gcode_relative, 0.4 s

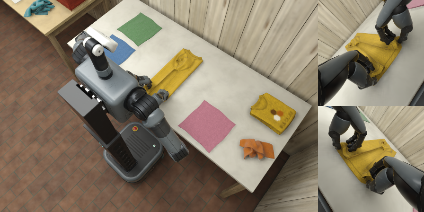R 312 -75 818, 1 0 -100, 94 35 1, 12, tips 18 37 121, 25 63 123, 6 66 123, -14 65 121. L 310 66 819, 0 1 -100, -94 33 0, 21, tips 17 -28 124, 25 -65 124, 6 -66 124, -14 -64 121. Base. Camera -203 -606 2230, 30 32 -90, 67 -74 -4

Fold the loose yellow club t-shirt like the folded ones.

T1 G91 G1 X4.3 Y0.5 Z-1.0 A0.0 B0.0 C0.0 S0.0
T1 M100 (thumb) 0.8 10.5 -5.5
T1 M100 (index) -0.8 -8.3 -3.2
T1 M100 (middle) 0.0 -6.9 -2.1
T1 M100 (ring) -0.4 -4.5 -0.3
T2 G91 G1 X4.9 Y-0.1 Z0.6 A0.0 B0.0 C0.0 S0.0
T2 M100 (thumb) 4.1 -31.5 -12.7
T2 M100 (index) -1.4 18.3 -6.4
T2 M100 (middle) 0.0 10.9 -3.4
T2 M100 (ring) -0.1 1.5 0.8
